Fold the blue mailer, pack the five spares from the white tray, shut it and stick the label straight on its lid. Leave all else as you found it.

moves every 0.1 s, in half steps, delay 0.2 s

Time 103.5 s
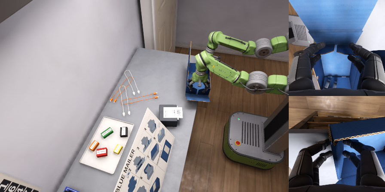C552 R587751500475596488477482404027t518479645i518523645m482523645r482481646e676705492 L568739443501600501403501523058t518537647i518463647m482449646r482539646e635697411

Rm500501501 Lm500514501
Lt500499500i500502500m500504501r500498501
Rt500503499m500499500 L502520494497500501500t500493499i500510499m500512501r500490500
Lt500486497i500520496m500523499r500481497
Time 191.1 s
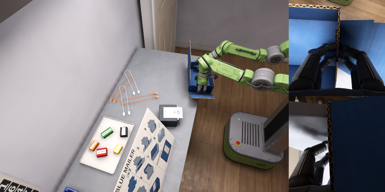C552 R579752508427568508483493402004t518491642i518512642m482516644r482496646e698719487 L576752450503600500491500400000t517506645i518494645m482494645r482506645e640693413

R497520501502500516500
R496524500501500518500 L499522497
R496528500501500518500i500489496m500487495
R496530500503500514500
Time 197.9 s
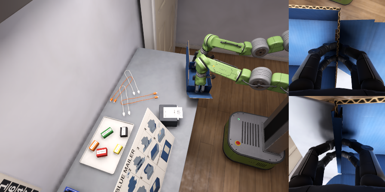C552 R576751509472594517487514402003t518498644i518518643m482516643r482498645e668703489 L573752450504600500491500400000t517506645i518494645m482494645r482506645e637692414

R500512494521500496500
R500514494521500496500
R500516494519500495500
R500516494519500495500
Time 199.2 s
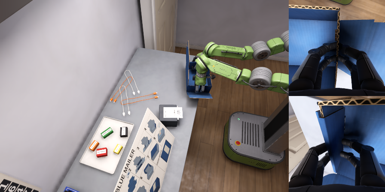C552 R576750509474588539487537408009t518496645i518520645m482516644r482494647e668705484 L572752450504600500491500400000t517506645i518494645m482494645r482506645e637692414

R496500498500500500500m500498499
Rt500501499m500497499
Rr500507497
hold
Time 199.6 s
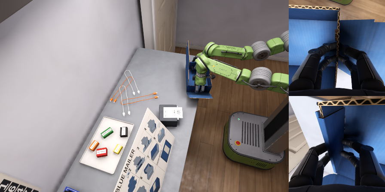C552 R575750509474588539487536408008t519496646i518520645m482517645r482494647e668705484 L572752450504600500491500400000t517506645i518494645m482494645r482506645e637692414

hold
Rt500501500i500498500m500499500r500504499
Rt500501500i500501500m500501500r500501500
Rt500499500r500499500
Rt500498500i500502500m500502500r500499500
Rt500497500i500502500m500503500r500498499
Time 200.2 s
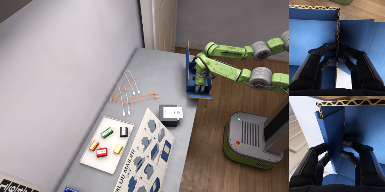C552 R575750509474588539487536408009t519495646i518521645m482518645r482493648e668704484 L572752450504600500491500400000t517506645i518494645m482494645r482506645e637692414

Rt500497500i500503500m500503500r500498499
Rt500497500i500504500m500503500r500497499
Rr500497499
Ri500503500m500499500r500498500
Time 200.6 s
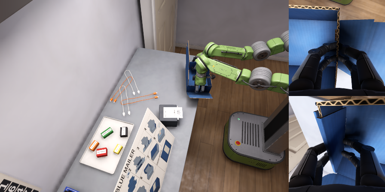C552 R575750508474588539487536408016t519492646i518524645m482520645r482491647e668704484 L572752450504600500491500400000t517506645i518494645m482494645r482506645e637692414

Rm500499500
R502502501496500500500
R507502499487500499500i500499500
R513504499477498497500r500501500
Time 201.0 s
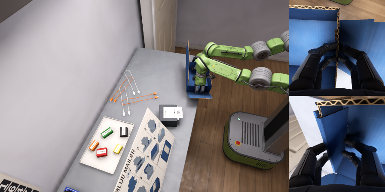C552 R575750508474588539487536408021t519490646i518527645m482521645r482488647e668704484 L572752450504600500491500400000t517506645i518494645m482494645r482506645e637692414

R517506501469498496500i500498500
R519506501465500496500m500498500
R520506500462500497500e506502526 Le498504499
R522506500461498495500
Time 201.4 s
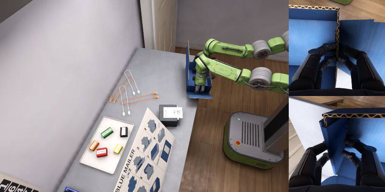C552 R578751508475594522488519403020t519490646i518526645m482522645r482489647e670704488 L572752450504600500491500400000t517506645i518494645m482494645r482506645e637692414

R522506500463498495500i500499500
R516504498471498497500t500501499i500497500
R507502499486500498500i500496500m500497499
Ri500495500
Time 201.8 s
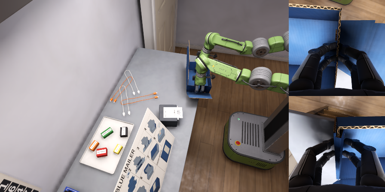C552 R583752507477597496489493401020t519490646i518525645m482522645r482489647e671704493 L572752450504600500491500400000t517506645i518494645m482494645r482506645e637691414

Rt500502499
Ri500496500
Rm500498499
Ri500497499
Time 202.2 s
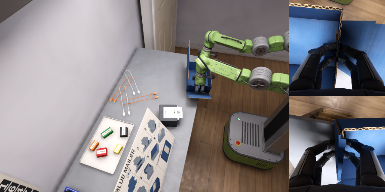C552 R583752507478597492489490401016t519489646i518522646m482520645r482489647e671703494 L572752450504600500491500400000t517506645i518494645m482494645r482506645e637691414

R496502498i500497499
Ri500497499
Rt500503499
Rr500501500
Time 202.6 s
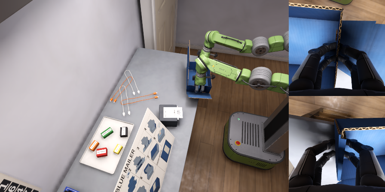C552 R583753507478597492489490401015t519490645i518520646m482519644r482489647e671703494 L572752450504600500491500400000t517506645i518494645m482494645r482506645e637691414

Rm500501500
hold
L504522495501500503500
R496500498499500502500 L504522495501500509500
R490500498499498513500m500499501 L504524495500498511500
R478500500499498523500m500497500r500502499 L506524496500498511500
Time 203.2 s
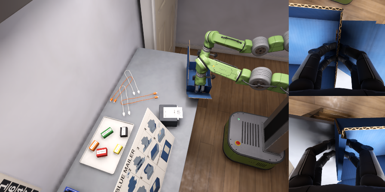C552 R583753507477597492489490401014t519490645i518520645m482520644r482489647e671703494 L572752450501600500491501400000t517506645i518494645m482494645r482506645e640693413

R474500500499500528500i500498499m500496500 L507526494502500512500
R474500500500500530500i500498499m500496500r500501500 L507526494500502511500
R475500498500498530500t500504499m500495499
R474500500500498530500m500494499r500499500e519514497 L507526494500500500500e508522497
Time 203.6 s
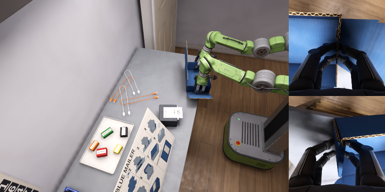C552 R579752507462592492492488401014t519490646i518519645m482519645r482490647e676708493 L572752451491600502491501400000t517506645i518494645m482494645r482506645e645697411

R472500499500500530500i500501500
R474500500498500530500t500504499m500493498
R485500500500500520500i500500501m500493498
Ri500498500m500492497
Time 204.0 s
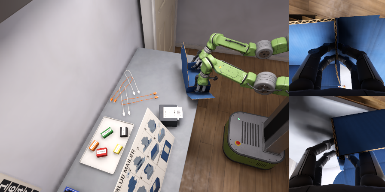C552 R573752508444582491496486401013t519490646i518519645m482519646r482489647e682712493 L572752451489599502492501400000t517506645i518494645m482494645r482506645e645698411

Ri500496500
Ri500495500m500491497
R499498497498500499500 L505524493
R497498497496500494500i500498500m500490496 L499524493
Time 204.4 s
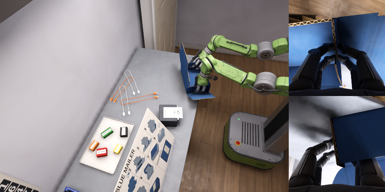C552 R571752508439579491497487401010t519491646i518517645m482518646r482489647e683713492 L572752451489599502492501400000t518506645i518494645m482494645r482506645e645698411

R494498498495500487500 L488522493
R494500498492500484500m500490496 L481520494497502497500
R494500498493498482500m500490496 L476520494
R494498500493498482500m500490496 L478518495
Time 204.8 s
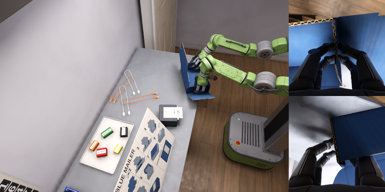C552 R571751507444582489497484401008t519490646i518514645m482517645r482489647e678710494 L570752450489599502492501400000t518506645i518494645m482493645r482506645e643697412

R496498500494500482500t500504498 L478518495499500497500
R498498499494500482500 L481516494
R498498499493498482500 L481516494499500497500
R498498499493498482500t500505497m500491497 L478514495499500497500
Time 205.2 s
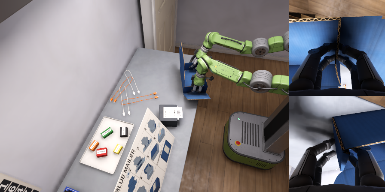C552 R570752507455588484496480402008t519490646i518514645m482516644r482489647e671705496 L565752451490600502491501400000t517506645i518494645m482494645r482506645e638695413

R498498499494498482500 L480514496
R498500499496500490500 L489514495499500497500
L498514495
R502500501
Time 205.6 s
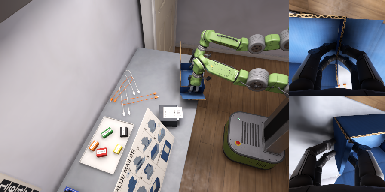C552 R570751507466592479495476403008t519491645i518515645m482514644r482489647e665700498 L561752451491600502491501400000t517506645i518494645m482494645r482506645e634693414

Rm500493498
Rt499499501i500501502m500501502r500503500
R500500500t500497501i500498501m500504502r500505500 L502516496500498500500
R498502499i500503501m500504502 L502518496499498502500
R496504498i500499500m500501501 L502518494499500502500
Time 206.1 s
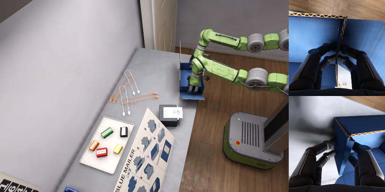C552 R570751507467592479494476403009t518490646i518515646m482515645r482490647e665700498 L561752451492600502491501400000t517506645i518494645m482494645r482506645e634693414

R494506498502500501500t500510496i500484493m500484494r500516492 L502520494499500502500
R495506496511502500500t500521489i500468483m500469484r500529481
R496508494518506499500t500527484i500460474m500460475r500538471
R498508495523508497500m500463476
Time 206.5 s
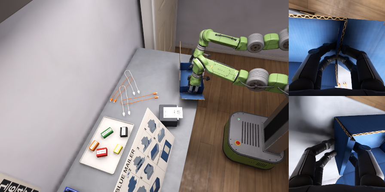C552 R570752507466592480494477403006t519492645i518514646m482515646r482494646e664700497 L561752451489599502491501400000t517506645i518494645m482494645r482506645e635694414

R498512495526508496500t500522486i500463476m500463477r500536473
R498514495526508496500i500463477m500464478
R498518495524508495500i500464478
R498522495524508495500t500523486m500465479
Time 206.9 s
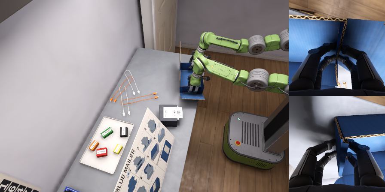C552 R569752507467595498488494401002t519494644i518512644m482513644r482495645e664701493 L561752451489599502491501400000t517506645i518494645m482494645r482506645e635694414

R495524496524508495500
R495528496524508495500
R497530497524508495500
hold
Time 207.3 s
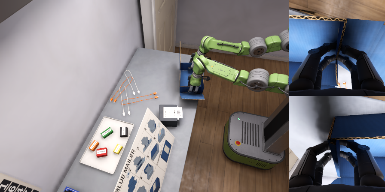C552 R569752506470594516482511402002t519492644i518511643m482512643r482494645e663701488 L561752451489599502491501400000t517506645i518494645m482494645r482506645e635694414

R499530502505502498500
R499530502
hold
hold
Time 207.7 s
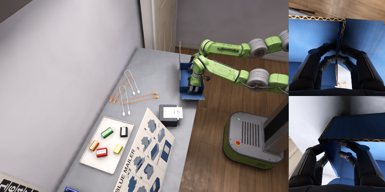C552 R569752506471592525480519404002t519491645i518510642m482511642r482493646e663701486 L561752450489599502491501400000t517506645i518494645m482494645r482506645e635694414

R497524501 L503514497t501487493i500521489m500521489r500479489
R497518501501500498500 L503508497t500499500i500501500m500501500r500499500
R496512500500500500500 L503504499t500501500i500499500m500499500r500501500
R497506501499500502500 L503494499t500501500i500499500m500499500r500501500
R499504502490498504500 L501460498498502499500t500502499i500499499m500499499r500501499
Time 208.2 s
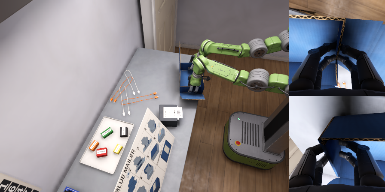C552 R569752506471593525480519404002t519491645i518510642m482511642r482493646e663701486 L561752450489599502491501400000t517508646i518493646m482492646r482507646e635694414

R501504503479494504500 L502426501498504499500t500502499i500498499m500498499r500502499
R503504503474492504500 L502412510499506497500t501510500i500489500m500491500r500510500
R506504502474490504500 L503424523t501516501i500484501m500485501r500516501
R504504502472490504500 L499458558498502495500t501516501i500483501m500483501r500517501
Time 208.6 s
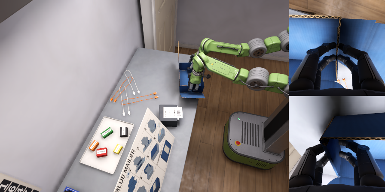C552 R568752506469594514483509402002t519491645i518510643m482511643r482493646e664701490 L560742450490600501490500401003t517510645i518491645m482490645r482510645e635688415

R503504503474492504500 L497498590499500493500t501510501m500488501
R503504503483494504500m500465478 L501530600
L506552589501500498500
Ri500465478r500537473 L508570568
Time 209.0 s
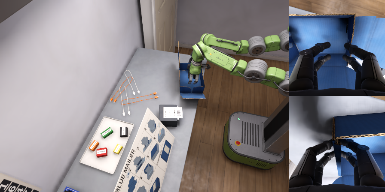C552 R568752506466594496489491401002t518492644i518511644m482512644r482494646e665701494 L560736464494600500488499401037t518527646i518474646m482474646r482526646e629680425

L508578549
L504572526
L502554510
L502542501
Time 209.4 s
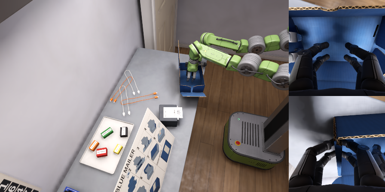C552 R568752506466594494490490401002t519492644i518511644m482512644r482494646e665701494 L562751478496600500488499401039t518528647i518473646m482473646r482528646e626682432

Ri500464477m500464477r500536474 L503534497
L504534495i500498501
R500504500
R500504500498500499500 Lt500499500i500502500m500504499r500497499
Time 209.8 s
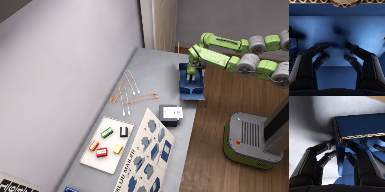C552 R568752506465594495490490401003t518492644i518511644m482512644r482494646e665701494 L561755479495600501488500401039t519528646i518474645m482473646r482528646e625683433

Rt500523487i500464476m500463476 Lt500495499i500507499m500509498r500491498
Lt500492499i500511498m500512497r500488497
Rt500521489i500467480m500467480r500533478 Lt500490499i500513498m500512497r500488497
Rt500515493i500474486m500474486r500525485 Lm500507498
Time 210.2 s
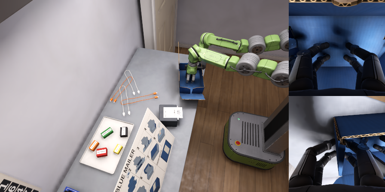C552 R568752506466594494490490401003t518492644i518511644m482513644r482494646e664700494 L561756479495600500488500401038t519529645i518474644m482478645r482523645e625682433

R500504500499500502500t500510496i500480491m500480491r500519490 Lt499494500i500502500m500500501r500500501
R491504501500500511500t500507497i500485493m500484493r500515493 Lt499497501i500496502m500495502r500505502
R484502502502498520500t500505498i500487495m500487495r500512495 L506528502t499504503i500487504m500486504r500514504
R476502501503498525500t500504499i500490496m500489496r500510496 Lt499505504i500486504
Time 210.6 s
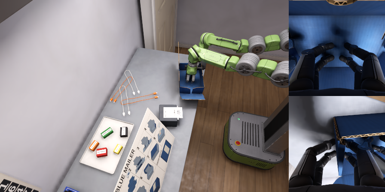C552 R568752506465593495490490401003t518492645i518511644m482513644r482493646e665701494 L561756478495600499488498401023t519524644i518485643m482485644r482515643e625682433

R474500500503500525500t500503500i500492497m500491496r500509496 Lt500506504i500484504m500490502
R472498499504500528500i500493498m500492497r500507497 Li500484503m500492501r500503500
R471496501505500528500t500503499i500495499m500493497r500506497 Lt501506503i500485503m500494500
R471494501504500528500i500496499m500494497r500505497 Li500486503m500498500
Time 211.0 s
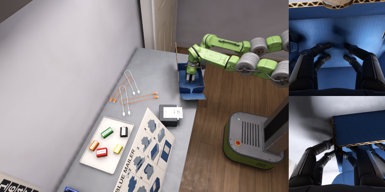C552 R564752507451587496492491401005t518489646i518510644m482513645r482492647e670706493 L561755479494600500488499401032t517526646i518477645m482474647r482527647e625682433

R474492500504500528500i500497499r500504498 Lt502507502m500501500
R480492500502500520500i500497499m500494498 Lt502508502i500488503
Rr500503499
Rm500495498 Lt502509502
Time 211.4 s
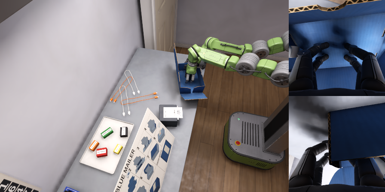C552 R560752507437578499494493400006t519489646i518510644m482514645r482493646e674710492 L560755479494600500487499401036t517525646i518473646m482471647r482528646e625682433

Li500487503
Rt500505498i500495498m500492497r500505498 Lt501509502
R494496500500500506500t500506498i500493497m500489496r500507497
R496498500499500513500i500492497r500508497 Lt501509502
